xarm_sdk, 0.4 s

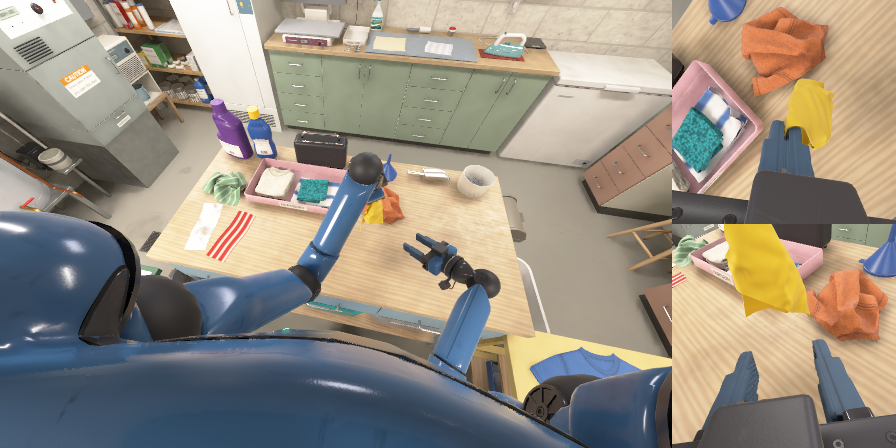R 482 -164 190, 60 69 -40, 75 -66 0, 50. L 574 -1 294, 46 -13 -88, -78 -53 -33, 2. Base. Camera 97 14 850, 52 11 -85, 21 -98 0
right.set_servo_cartesian([482.4, -163.9, 189.6, -179.6, -66.6, 48.6])
right.set_gripper_position(453)
left.set_servo_cartesian([573.7, -1.4, 294.1, -159.2, -20.0, -63.3])
left.set_gripper_position(17)
base.move(0.0, 0.0, 0.0)

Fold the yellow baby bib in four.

right.set_servo_cartesian([482.5, -151.6, 188.8, -179.9, -66.7, 44.8])
left.set_servo_cartesian([579.1, -3.9, 293.9, -167.6, -24.4, -48.6])
left.set_gripper_position(3)
base.move(0.0, 0.1, 0.0)
